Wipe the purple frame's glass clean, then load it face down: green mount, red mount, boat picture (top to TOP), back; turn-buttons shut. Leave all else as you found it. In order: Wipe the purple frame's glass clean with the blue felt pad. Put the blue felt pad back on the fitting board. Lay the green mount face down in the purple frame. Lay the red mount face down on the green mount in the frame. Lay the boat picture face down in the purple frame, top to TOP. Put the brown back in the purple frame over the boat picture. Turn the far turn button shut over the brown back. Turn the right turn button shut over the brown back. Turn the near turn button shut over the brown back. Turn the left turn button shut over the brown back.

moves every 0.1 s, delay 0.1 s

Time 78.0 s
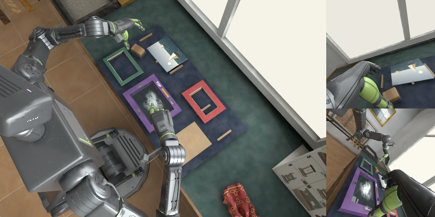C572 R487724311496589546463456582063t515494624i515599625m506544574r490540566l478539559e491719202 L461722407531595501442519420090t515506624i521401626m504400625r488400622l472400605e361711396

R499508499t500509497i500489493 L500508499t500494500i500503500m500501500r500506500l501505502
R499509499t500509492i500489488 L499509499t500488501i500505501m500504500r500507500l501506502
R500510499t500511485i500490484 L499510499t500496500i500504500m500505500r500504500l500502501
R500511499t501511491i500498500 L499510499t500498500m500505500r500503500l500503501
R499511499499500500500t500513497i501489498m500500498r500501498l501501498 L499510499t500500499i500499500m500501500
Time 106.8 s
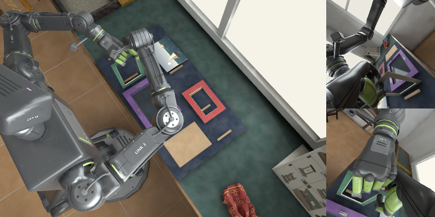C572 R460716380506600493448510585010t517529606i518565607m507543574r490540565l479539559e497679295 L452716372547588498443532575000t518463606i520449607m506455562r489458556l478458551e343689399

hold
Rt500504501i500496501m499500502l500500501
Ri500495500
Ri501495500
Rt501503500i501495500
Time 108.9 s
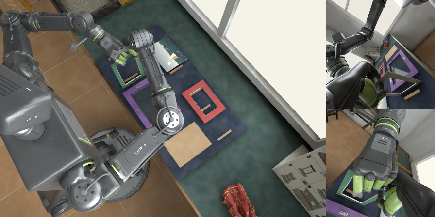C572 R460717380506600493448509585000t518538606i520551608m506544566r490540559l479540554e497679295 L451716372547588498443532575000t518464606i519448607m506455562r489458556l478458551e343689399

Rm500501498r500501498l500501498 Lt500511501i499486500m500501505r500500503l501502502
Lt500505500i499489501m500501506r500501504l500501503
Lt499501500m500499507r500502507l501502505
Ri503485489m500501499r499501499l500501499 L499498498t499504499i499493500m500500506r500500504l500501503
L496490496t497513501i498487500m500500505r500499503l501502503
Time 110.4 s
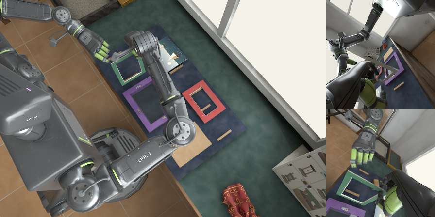C572 R465701372500600505454496589000t517538606i519551608m506545563r490543556l478542551e506670284 L430716377547588498442532575030t516484607i516422608m506456574r490460566l478461559e327655389

R522502459514509507500
R521501460515508507500 L499499499
R521501460515508507500
R521502460514508507500
R521502460514508507500
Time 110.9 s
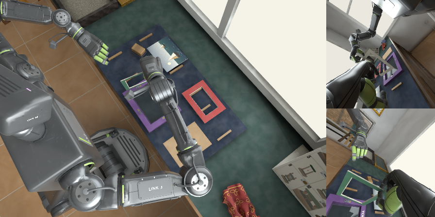C572 R478702349490593536474463589000t517538606i519551608m506545563r490543556l478542551e518686242 L429718376547588498442532575030t516484607i516422608m506456574r490460566l479461559e326655388

R521503461513508507500
R519506465512508506500
R512513478508505504500
R505519490
R501514498
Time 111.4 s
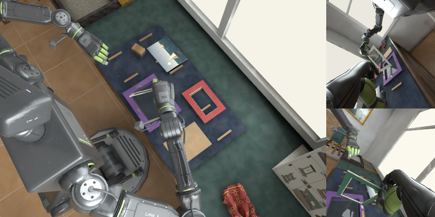C572 R486706335486584553487445583000t517538606i519551608m506545563r490543556l478542551e513692218 L429717376546589498442532575030t516484607i516422608m506456574r490460566l479461559e326655388

R500505500500500500500
hold
hold
hold
hold
R501507497501501501500
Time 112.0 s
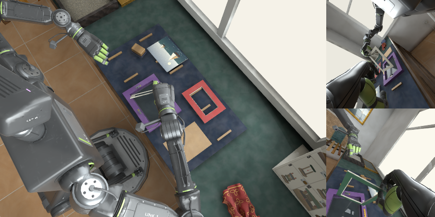C572 R486709335486584553487445583000t517538606i519551608m506545563r490543556l478542551e513694217 L429718376546589498442532575030t516484607i516422608m506456574r490460566l479461559e326655388

R502514496501501502500
R502514496
R501510498 L500499499
R500508499
R499507501501499500500
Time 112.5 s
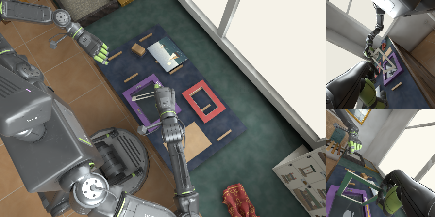C572 R487715334485583554489445582000t517538606i519551608m506545563r490543556l478542551e511696215 L430718376546589498442532575030t516484607i516422608m506456574r490460566l479461559e326655388

R500505505502494501500
R502503510503488501500
R504502514504486501500e502510518
R503503515504486502500
R501503513505486502500
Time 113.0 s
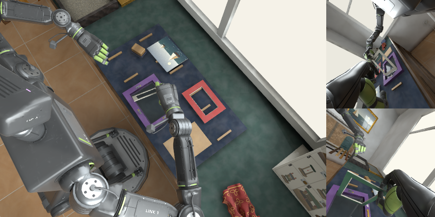C572 R487718340474580554477441577000t517538606i519551608m506545563r490543556l478542551e512698220 L430718376546589498442532575030t516484607i516422608m506456574r490460566l479461559e326655388

R502501511505487502500
R502502509504490502500
R501502507503493502500
R499501503
R499500500500499499500t502512493i503487491
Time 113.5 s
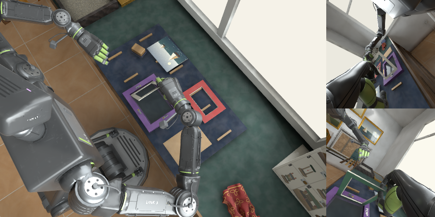C572 R488719346461575553465434567000t517538606i519551608m506545563r490543556l478542551e509709232 L430718377546589498442532575030t516484607i516422608m506456574r490460566l479461559e326655388

R500501498499500496500t501505498i501495497
R501502497497500493500t500499500i500501500
R503504494496500492500t500497500i500503500
R504507492496500492500t500499500i500501500
R505510490496500492500t500498500i500502500
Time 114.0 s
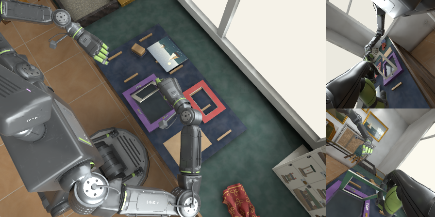C572 R489721344469581550459441570000t517536606i519553608m506545563r490543556l478542551e511706231 L430718376546589498442532575030t516484607i516422608m506456574r490460566l479461559e326655388

R505512489496499491500t500495500i499506500m500500501
R505514489496499491500t500489501i498514500m500499505r500499502l500500503e503492493
R506516489497500492500t500495500i499507500m500500506r500498506l500499504e502493493
R505517490497500492500t499490501i498511500m500500506r500499504
R504518491496500491500t499494500i499506500m500499505r500497504l501498505
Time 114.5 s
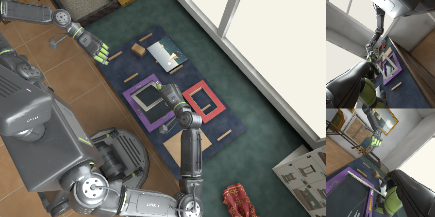C572 R493731338483589543449455573014t517526607i518565608m506545569r490541560l478541555e512702227 L430718376546589498442532575030t516484607i516422608m506456574r490460566l479461559e326655388

R504518493496500491500t499491501i499509500m500499504r500498504l501498503
R503518494496500492500t500496500m500499503l501499503
R501518496496500492500t499493502i499506500m500500502r500500502
R500518497496500492500i499505499r500501502l500500501
R499517498496499492500t499495504i499506503l500500501
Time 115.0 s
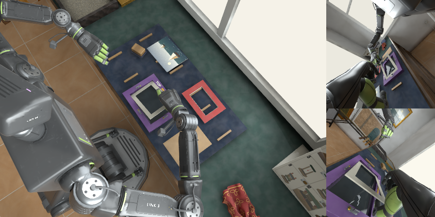C572 R494741336497593537444468576029t516516608i516576608m506544574r490539564l479539559e512702226 L430718376546589498442532575030t516484607i516422608m506456574r490460566l479461559e326655388

R498515499497500492500t499496504i499506506
R498511500497500492500t499496506i499505507
R498506500497500494500t500497504
R499501498499500497500t500498503
R499498496
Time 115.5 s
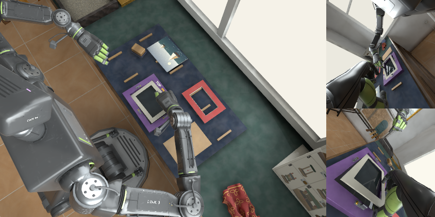C572 R494747336509595531440480577040t515509616i515584615m506544574r490540566l479539560e513701229 L430718377546589498442532575030t516484607i516422608m506456574r490460566l479461559e326655388

R502497494500500500500
R504498492t500501499
R506500490t500501498
R506501490
R503501494
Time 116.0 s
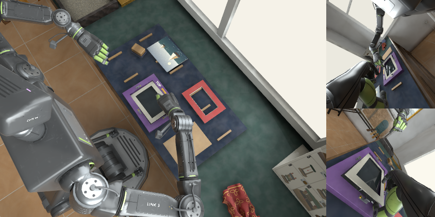C572 R496747332509595531440480577039t515510615i515584615m506544574r490540566l479539560e512701226 L430718376546589498442532575030t516484607i516422608m506456574r490460566l479461559e326655388

R501501498
R498501501
R497501503
R497501503
R497500503
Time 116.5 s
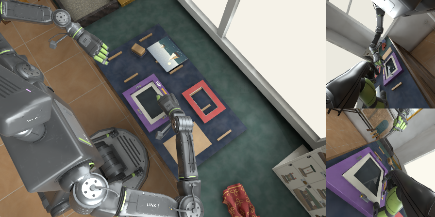C572 R496747333509595531440480577039t515510614i515584615m506544574r490540566l479539560e512701226 L429718376546589498442532575030t516484607i516422608m506456574r490460566l479461559e326655388

R498496501
R500491499
R503484495
R504480492e504486493
R504480491e503487493
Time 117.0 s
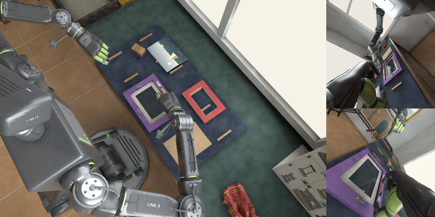C572 R496743332509595531440480577039t515510614i515584615m506544574r490540566l479539560e513700226 L430718377546589498442532575030t516484607i516422608m506456574r490460566l479461559e326655388

R504483492
R503490495
R501496498
hold
R500499499
hold
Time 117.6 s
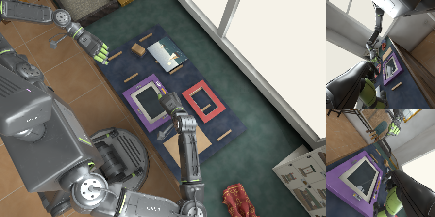C572 R498737330509595531440480577039t515510614i515584615m506544574r490540566l479539560e514695223 L430718376546589498442532575030t516484607i516422608m506456574r490460566l479461559e326655388

hold
L501501499
L502503498499501501500
L504504498498501502500e504513506
L506506498498501503500e506518508
L508508498498501503500e507521509
L510510499498501504500
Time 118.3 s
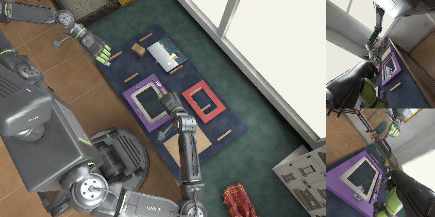C572 R498737330509595531440480577039t515510614i515584615m506544574r490540566l479539560e514695223 L431720376544590495443532575030t516484607i516422608m506456574r490460566l479461559e328660391

L512512499498501505500
L515514499498501506500
L518515499498500507500
L520517500498498508500
L524517501499496508500
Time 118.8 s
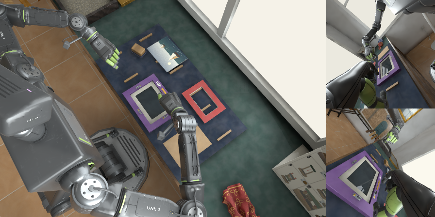C572 R498737330509595531440480577039t515510614i515584615m506544574r490540566l479539560e514696223 L439728376535593491440530575030t516484607i516422608m506456574r490460566l479461559e337676397

L528518501500494509500
L532518501500492509500e535534506
L535517500501489509500e538536502
L539515499501487509500e541536499
L542513499500484509500e545534496
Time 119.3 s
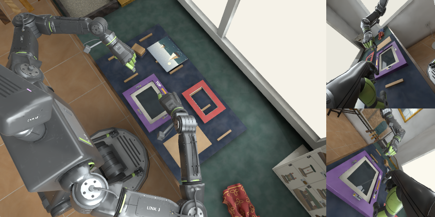C572 R498737330509595531440480577039t515510614i515584615m506544574r490540566l479539560e514695223 L455738377520598492427520566030t516484607i516422608m506456574r490460566l479461559e355696401

L544511498500482508500e546532492
L545508496500480507500e547529489
L547505493500479505500e548526486
L547501491499477504500e548522482
L545498490499476503500e547519479
